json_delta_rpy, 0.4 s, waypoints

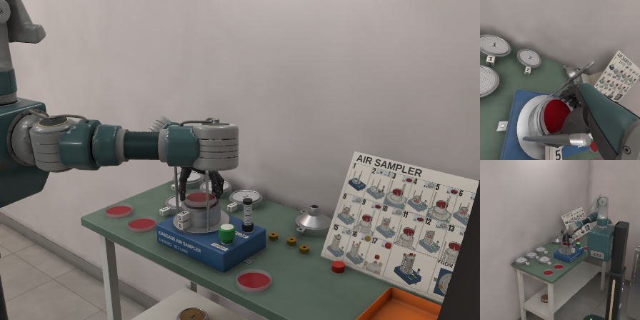R 463 -232 145, 0 2 -100, 83 -56 -1, 79, tips 15 0 124, 20 93 126, 4 95 125, -12 92 122, -28 91 109. Base. Camera -645 -1106 772, 78 52 -35, 55 -83 -1

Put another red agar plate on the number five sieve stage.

{"arm": {"position": {"x": 0.0, "y": 0.2, "z": -3.3}, "rotation": {"roll": -0.6, "pitch": 0.1, "yaw": -0.5}, "grip": 0.67, "thumb": {"thumb_x": -0.3, "thumb_y": 16.9, "thumb_z": 0.4}, "index": {"index_x": -0.7, "index_y": -6.2, "index_z": 0.5}, "middle": {"middle_x": -0.2, "middle_y": -8.5, "middle_z": -0.1}, "ring": {"ring_x": -0.2, "ring_y": -2.5, "ring_z": 0.1}, "little": {"little_x": 0.0, "little_y": 0.0, "little_z": 0.2}}, "base": {"forward": 0.0, "left": -0.1, "turn_left": 0.0}}
